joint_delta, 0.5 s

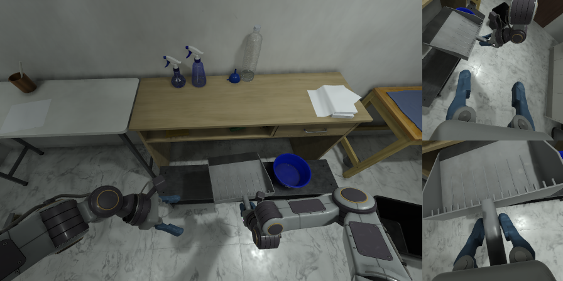R joints 56 46 88 126 76 73 173, 324 -200 722, 61 -10 -78, -17 -99 0, 21. L joints 133 27 33 113 -6 -39 102, 336 38 936, -22 -69 -69, -97 10 21, 72. Torso joints 400. Base. Camera 226 -22 1429, 51 -17 -84, -32 -95 0

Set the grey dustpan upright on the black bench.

R502503495502494506497479 L499499501500500501501500 B514552496
